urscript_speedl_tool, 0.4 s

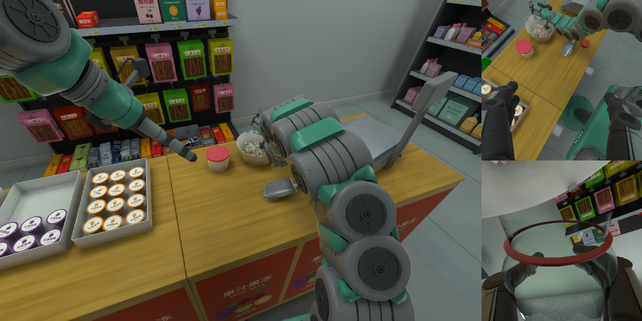R 100 526 878, -15 5 99, -93 -34 -13, 44, tips 0 -36 144, 12 24 144, -12 26 145. L -147 254 346, 38 85 36, 74 -5 -67, 126, tips 0 75 145, 12 -74 147, -12 -74 147. Camera 699, 0 66 75, 100 0 0

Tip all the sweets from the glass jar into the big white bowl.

speedl(in_tool([0.001, 0.000, 0.000, -0.01, 0.01, 0.72]), a=5) # right
rq_move(196) # right
set_thumb([0.000, 0.000, 0.000]) # right
set_index([0.000, 0.000, 0.000]) # right
set_middle([0.000, 0.000, 0.000]) # right
speedl(in_tool([0.000, 0.000, 0.000, 0.00, 0.00, 0.00]), a=5) # left
rq_move(0) # left
set_thumb([0.000, 0.000, 0.000]) # left
set_index([0.000, 0.000, 0.000]) # left
set_middle([0.000, 0.000, 0.000]) # left
